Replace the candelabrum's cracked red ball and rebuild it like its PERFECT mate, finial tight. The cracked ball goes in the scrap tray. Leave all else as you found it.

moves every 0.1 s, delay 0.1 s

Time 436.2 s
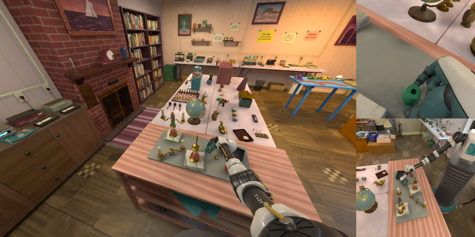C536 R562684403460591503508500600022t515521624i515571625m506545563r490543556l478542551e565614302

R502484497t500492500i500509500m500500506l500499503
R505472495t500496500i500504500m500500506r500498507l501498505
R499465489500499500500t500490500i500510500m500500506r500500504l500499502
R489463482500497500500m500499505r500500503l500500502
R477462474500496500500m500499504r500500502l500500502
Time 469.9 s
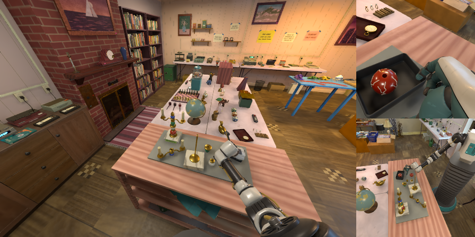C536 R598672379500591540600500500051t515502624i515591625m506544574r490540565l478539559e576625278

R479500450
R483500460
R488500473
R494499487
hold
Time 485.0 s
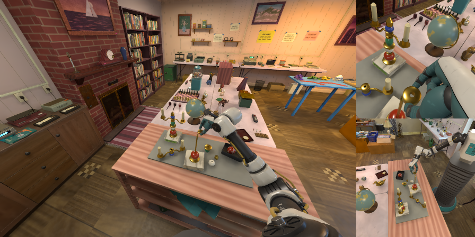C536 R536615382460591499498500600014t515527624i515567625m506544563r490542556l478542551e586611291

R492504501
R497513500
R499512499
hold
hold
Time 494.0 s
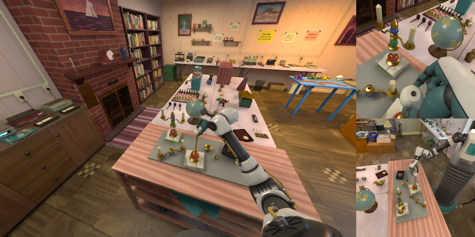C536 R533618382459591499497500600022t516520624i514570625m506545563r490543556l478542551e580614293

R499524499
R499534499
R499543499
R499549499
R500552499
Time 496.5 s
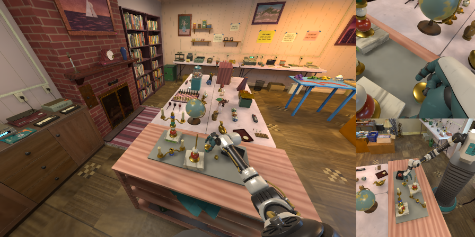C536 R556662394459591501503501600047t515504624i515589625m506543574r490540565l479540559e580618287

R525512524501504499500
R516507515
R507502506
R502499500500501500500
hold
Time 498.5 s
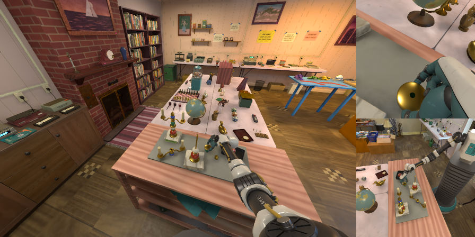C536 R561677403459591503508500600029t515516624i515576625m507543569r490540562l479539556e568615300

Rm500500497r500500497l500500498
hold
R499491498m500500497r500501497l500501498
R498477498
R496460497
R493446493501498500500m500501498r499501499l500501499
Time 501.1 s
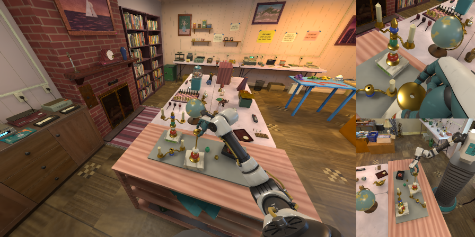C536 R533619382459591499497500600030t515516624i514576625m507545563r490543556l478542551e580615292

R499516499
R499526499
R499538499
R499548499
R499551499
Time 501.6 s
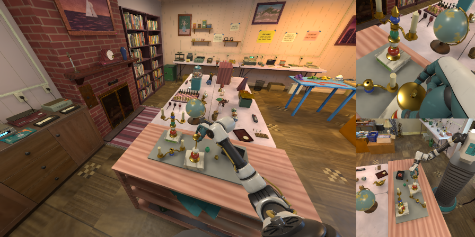C536 R532631382459591499497500600030t515516624i514576625m507545563r490543556l478542551e578619288

R499545498
R499534499t500514498i502486498
R499520499t500505500i501495500
R499510499t500499500i500501500
Rt501497500i500503500
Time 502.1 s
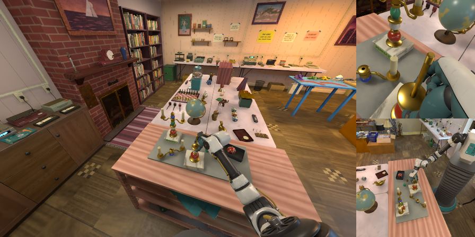C536 R533651382459591499497500600030t514516624i515576626m507545563r490543556l478542551e573625281

Rt501495500i500505500
Rt501488500i500513500m500499505r500498504l500499504
Rt500491500i500510500m500500506r500499503l500499503
Rt500495500m500500506r500498507l501498506
Rm500500506r500500504l501500503
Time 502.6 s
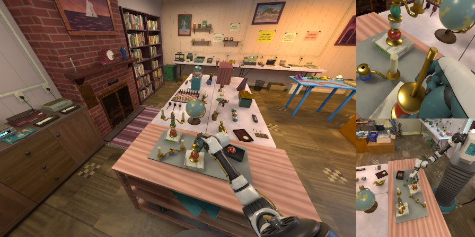C536 R532652382459591499497500600046t515505625i514588626m507544567r490542559l478541553e573626281

R501498499t500501500r500500504l500500503
R511496500i500499500m500499504r500500502l500500502
R522495501i501499500r500500502
R531497503
R534501506500501500500t500504500i500497500r500499502l501499502
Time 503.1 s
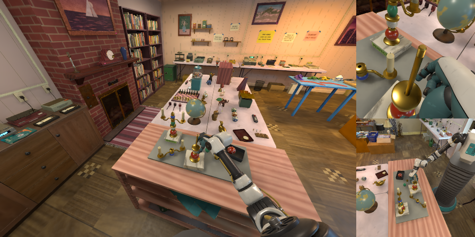C536 R537652382459591499497500600046t515505624i515589626m507544574r490541564l478540558e578623281

R532511513500502500500
R528520520500503500500t500504500i500497500
R527526526500504500500t500504500i500497500
R527530528500505499500i500497500
R528530528500505499500t500503500i500497500
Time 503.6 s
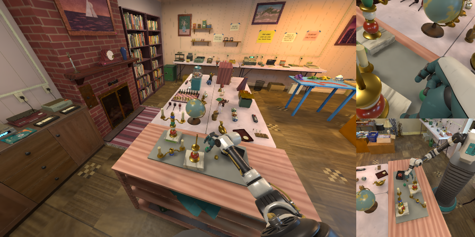C536 R554661392459591500502500600039t515510624i515584626m507543574r490540566l479539560e580618287

R527529527500505499500
R522523522t501508499i501492499m500500498r500500498l500501498
R516517516501503499500t500502500i500498500m499500500r500500499l500500499
R508508508t501509499i501491499m500500498r500500498l500500498
Rt500496500i500503500m500500501r500500501l500500501
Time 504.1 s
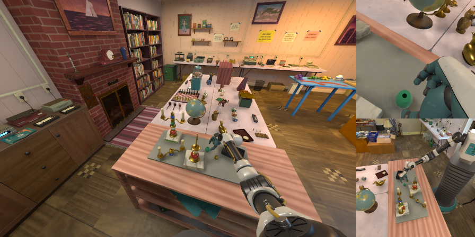C536 R565673402459591502507501600030t515516624i515578625m506543573r490540565l479539559e573615298

hold
hold
hold
hold
R492514500
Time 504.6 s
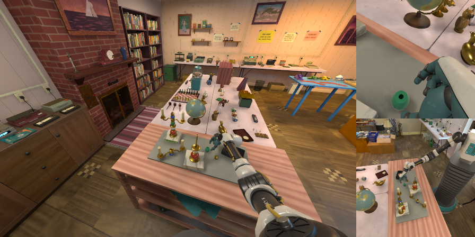C536 R566674403460591503508500600035t515513624i515580625m506543574r490540566l478539560e572614299

R486528500t500507500i500494500
R485527499t500513500i500488500
R491514499i500488500
R496504499t500510500i500488500
R498500498t500498500i500491500
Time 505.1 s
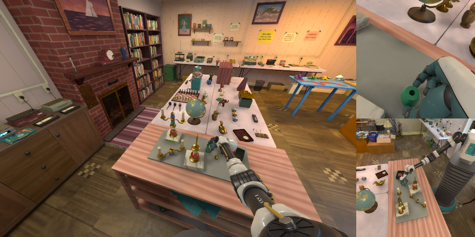C536 R562684403460591503508500600019t515523624i515570626m506543574r490540566l478539560e565614302

Rt500503499i501494498m500500499l501500499
Rt501511497i502490496m500500497r500500497l501500497
Rt501519496i502488496
Rt501517496m500500497r500500497
Rt500517496i501485496m500500497r500500497l501500498
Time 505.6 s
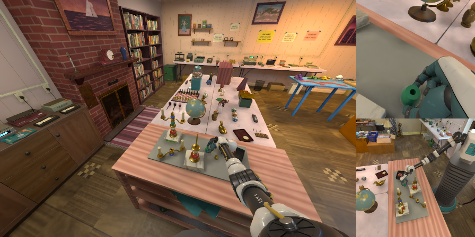C536 R561684404460591503508500600018t516523624i516568625m506544571r490540563l479539557e564614303

Rm500500497l501500498
Rm500500497r500500497l500500498
Rm500500497r500500497l500500498
hold
R499490498m500500497r500501497l500501498
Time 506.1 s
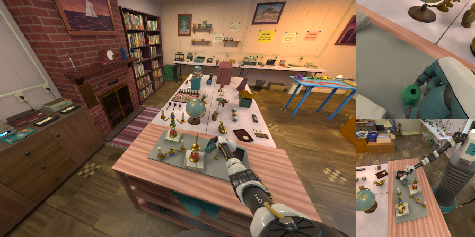C536 R561684404460591503508500600017t515524624i515568625m507544567r490540560l479539554e564614303

R498477498
R495461495500499500500
R489449490i503484496m500501498r499501499l500501499
R484443486500498500500
R480442484500497500500
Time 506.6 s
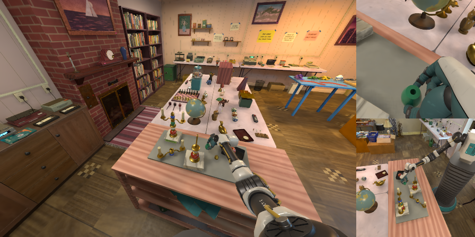C536 R559671402460591503508500600017t514524624i515568625m507544564r490541557l479541552e571617296

R478442483500497501500r500502499l500501499
R478443483500497501500
R478443483500497501500
R478443483500497500500
R477443484500497500500
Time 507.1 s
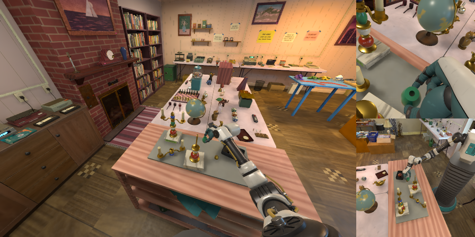C536 R548641393459591501503500600018t514524624i516568625m507545563r490543556l478542551e582615290

R477443484500497500500t503516497
R476444483499497501500
R477448482499497500500
R479458483500497500500
R482472486
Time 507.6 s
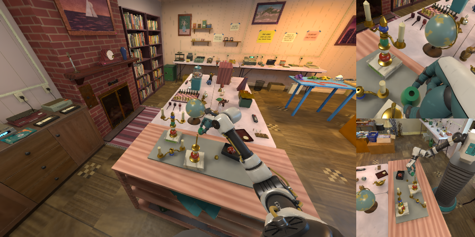C536 R538617386460591500499500600018t515524624i516568625m507545563r490543556l478542551e583611294

R488491491
R493507495
R497514497
hold
hold
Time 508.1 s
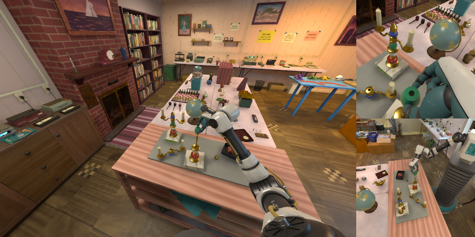C536 R533614382459591499498500600018t515524624i516568625m507545563r490543556l478542551e581613294

hold
R499497499500500502500
R500495499500500504500
R501495499500500505500
R501495499500500505500
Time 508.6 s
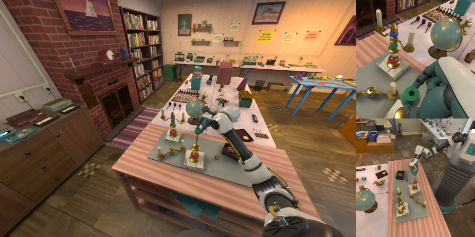C536 R533613382456590499498500600018t515524624i516568625m507545563r490543556l478542551e584611293

hold
hold
hold
R498503499
R498509499
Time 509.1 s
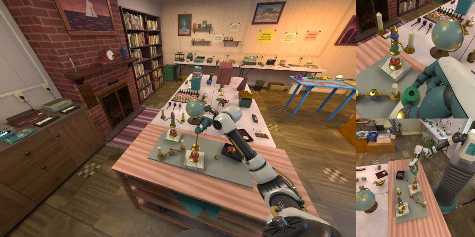C536 R533613382453588499497500600018t515524624i516568625m507545563r490543556l478542551e586610293

R499513498
R499515498
R499523499
R499533500
R499544499
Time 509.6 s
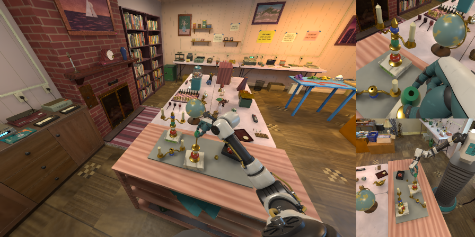C536 R533622382453588499497500600018t515524624i516568625m507545563r490543556l478542551e585613290

R499548499
R498541499
R498531499500500500500t501512497i501489497
R498518499t500504499i500496499
R499510498t500499500i500501500
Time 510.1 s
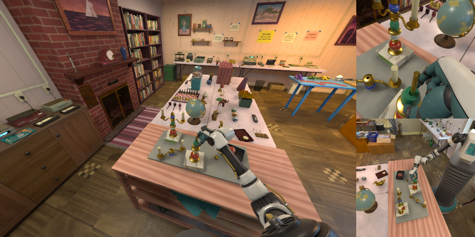C536 R533642382453588498497500600018t515524624i515568625m507545563r490543556l478542551e579621283

Rt500497500i500503500
R499500499t501495500i501504500
Rt500489500i500511500m500499505r500498504l500498504
Rt500491500i500509500m500498507r500499503l500499503
Rt500495500m500498508r500498507l501498506
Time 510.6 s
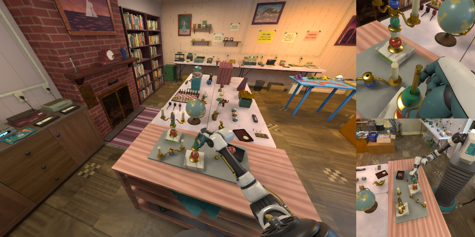C536 R533644382453588498497500600030t515516624i515577625m507544565r490542558l478541553e579622282

Rt500499500i500501500m500500506r500500504l501500503
Rm500501504r500500504l500500503
R500498500m500501503r500500502l500500502
Rr500500502
hold
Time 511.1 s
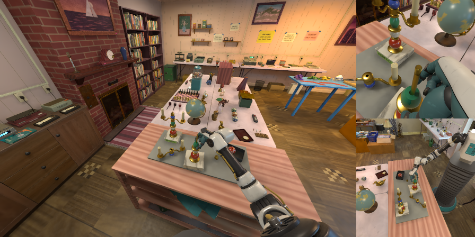C536 R533644382453588499497500600034t515513624i515580625m507543574r490541564l478540558e579622283

Rr500500502l501500501
Rr500499501
Rr500499501l500499501
R505497499l500499501
R515495499
R523494500
R525493500
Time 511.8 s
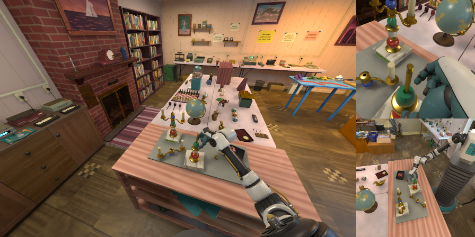C536 R537643382453588499497500600034t515513624i515580625m507543574r490540566l478539560e582620282

R519495500
hold
hold
R498498499
hold
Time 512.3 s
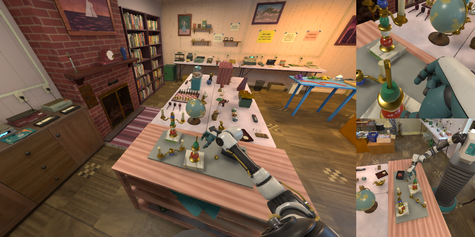C536 R543642382453588499497500600034t515513624i515580625m507543574r490540566l478539560e590614282

hold
Rt500498501i501504501m499500505
Rt500490501i503513501m499505522
Rt500481500i505520500m498528544
Rt500479498i506520498m499552544
Rt500484497i506513497m500552527
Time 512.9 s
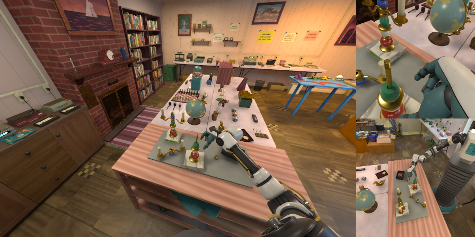C536 R543642382453588499497500600052t515504625i518593627m505548598r490540566l478539560e591613282

Ri504506498m503538507
Rm502518500
Rt500499500
hold
Rt500504501i500497501m500497500
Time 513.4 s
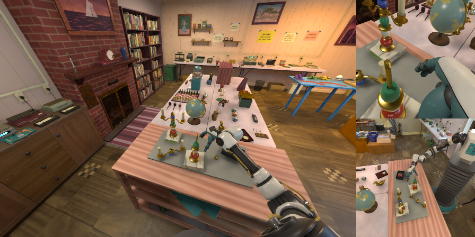C536 R543642382453588499497500600096t515488623i524606624m506606625r490540566l478539560e591614282

R498493508500499499500t500517502i500483502m500488500
R497485521501497497500m500488500
R494477536502495493500t500514500i500487500m500488500
R490474545502494490500t500510500i500490500m500488500
R481479544502493489500t500510500i500490500m500488500
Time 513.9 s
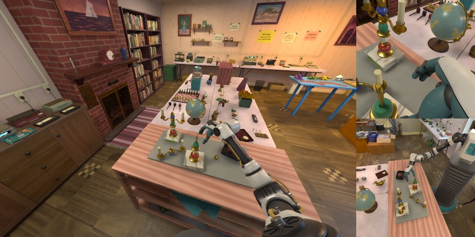C536 R542636392458591498493499600069t515506625i524588626m506592625r490540566l478539560e583614290

R471490534503492489500t500507500i500495500m500489500
R461506520503491488500t500505500i500496500m500495500
R454519506503492488500t500501500i500499500m500499500
R450529495503493489500t500506499i500495499m500498499r500500499l500500499
R450533490503494490500t500501500i500499500m500499500r500500501l501500500
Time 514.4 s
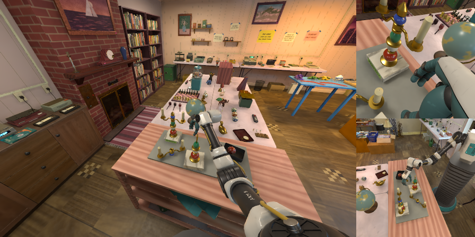C536 R526638404477597496478498598051t515514625i524580626m506581625r490540566l478539560e553614306

R451535488502494491500r500500501
R451535487502493491500t500498500r500500501
R451536487502493491500
R451536487503494491500t500499500
R458530489502495493500
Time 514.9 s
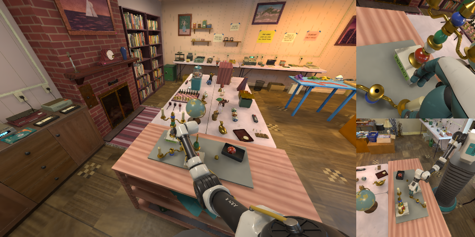C536 R503657399493600498467500594049t515515624i524579626m506580625r490540566l479539560e530620301

R466523490502496494500
R480512494
R491505496501499499500
hold
hold
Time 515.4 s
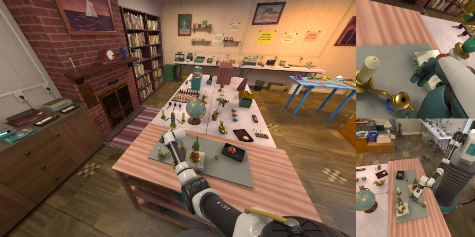C536 R491666397500600500463500593050t515514624i524579626m506580625r490540566l479539560e519619297

R499498499
R499503499
R499516499
R500526499t500508500i500491500m500492500
R500523499t500512500i500488500m500488500
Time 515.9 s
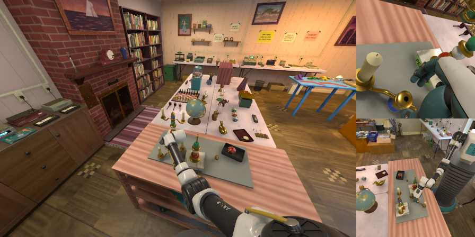C536 R491670397500600500462500593050t515515624i524579626m506579625r490540566l479539560e519619297

R500513499t500512500i500487500m500488500
R499504499t500511500i500488500m500488500
Rt500498500i500496500m500495500
Rt500503499i499497499m500499499r500500499
Rt501512497i499496498m500498498r500500497l500500498
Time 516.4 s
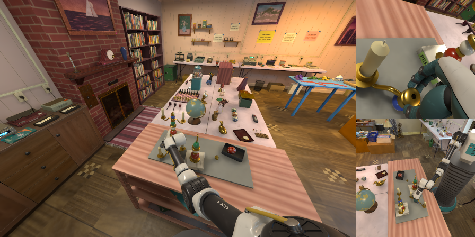C536 R491676397500600500463500593027t515523625i524564626m506566626r490540566l479539560e519619298

Rt502520494i499494497m500495497l500500497
Rt502518495i499493497r500500497
Rt502518495i499490497m500492497r500500497l501500497
Rt502516496m499491497r500500497
Ri498490498r500500497l501501498
Rr500500497l500500498
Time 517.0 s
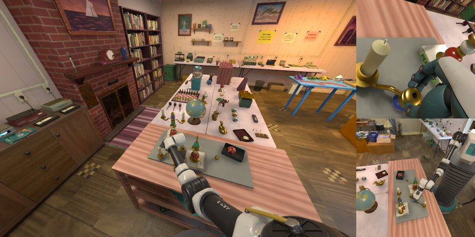C536 R491676397500600500463500593024t515526624i525565625m506566625r490540561l479539555e519619298

hold
R501489498r500501497l500500498
R502476498
R509462496
R518454493t501517495r499501499l500501499
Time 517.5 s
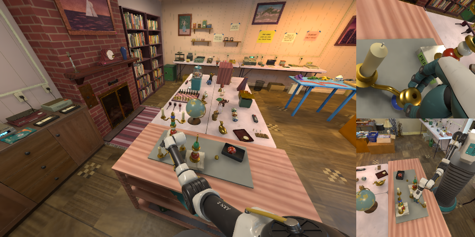C536 R492672396499600500463500593024t515526624i524565626m506566625r491541558l479539553e520620297

R527452489
R531452488
R533454487r500501499l500501499
R533453487
R533454487
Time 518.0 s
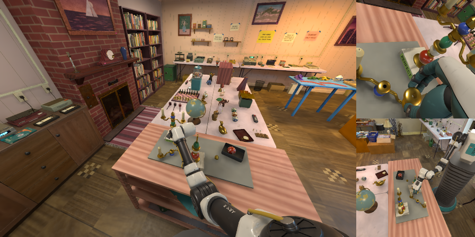C536 R506648391499600501463499593024t515526624i524565626m506566625r490542557l478541551e531624295

R533453487
R533453487
R534453487
R533455487
R531456488
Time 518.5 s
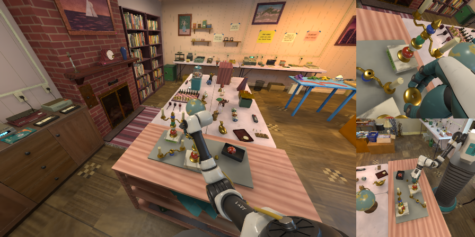C536 R521628386500600500463499593024t515526624i524565626m506566625r490542556l478541551e545622298

R525465490
R517477493
R509494495
R504508497
R501511498
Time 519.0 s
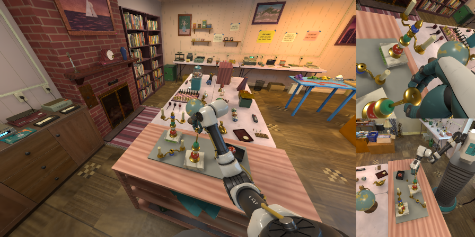C536 R532615382500600500463500593024t515526624i524565626m506566625r490542556l478541551e560618301

Rt500517496m501492498r500501499l500501500
R499499499500501500500
hold
hold
R499503498
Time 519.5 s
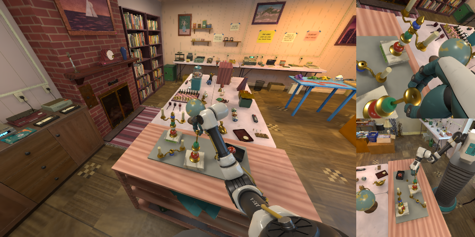C536 R532618382499600500463500593025t514526624i524564626m507566626r490543556l478542551e560618300

R498509498
R498513498
R499515498
R499523499
R499532499
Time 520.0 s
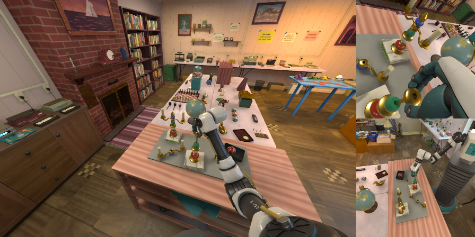C536 R532624382500600500463500593025t514526624i524564626m507566626r490543556l478542551e560621296

R499533498
R500528498t502513497i499493498m499494498
R500517498t501504499i500498499m500498499
R499509499t500499500i500501500m500501500
R499502499t500497500i500503500m501503500
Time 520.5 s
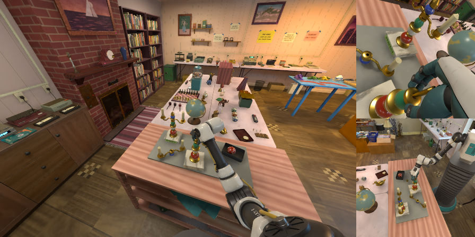C536 R532638381499600500463500593026t514525624i524565626m506567626r490543556l478542551e560625291

Rt500495500i500505500m500505500
Rt500488500i500515500m500512500r500498504l501498503
Rt501492500i500511500m500509500r500499503l500499503
Rm500506500r500498507l500499504
Rt501500500r500499504l500499502
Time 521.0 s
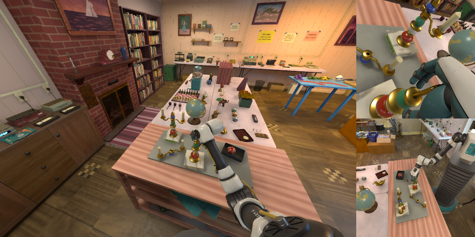C536 R532639382499600500463500593047t514515624i524577626m507577626r490541558l478541553e560625290

R499491499l501498504
R499478499m499500500r500500502
R499464499r500500502l501499503
R499457499r500500502
R496463500r500500502l500500502
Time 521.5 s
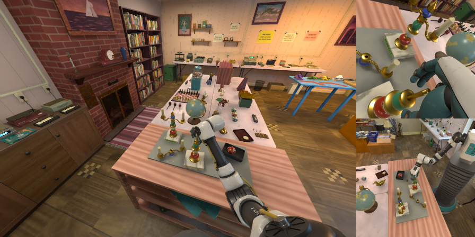C536 R532629382499600500463500593048t515515624i524578626m506579626r490540564l479539558e560622295

R492479502r500500502
R484501504
R476520507
R468533510
R465540511
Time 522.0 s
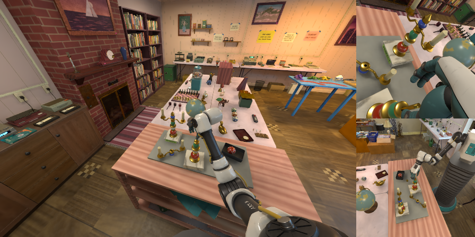C536 R525628384499600499463500593048t515515624i524578626m506579626r490540566l479539560e548623297

R463542511
R464542511501499499500
R464542512
R464543512
R463543512
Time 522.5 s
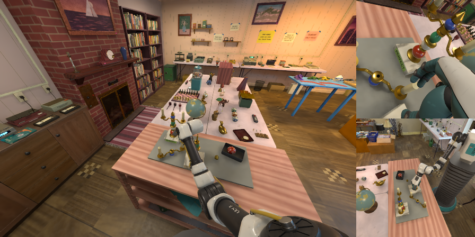C536 R509647390500600499462501593048t515515624i524579626m506579626r490540566l479539560e533625295

R463542511
R467537510
R474529508
R483518505
R493507502
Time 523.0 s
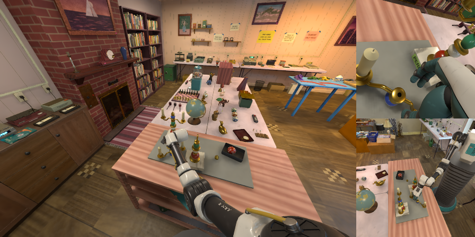C536 R492668396500600499462501593048t515515624i524579626m506579626r490540566l479539560e519619297

hold
hold
hold
R500513499
R500527499t500506500i500493500m500493500
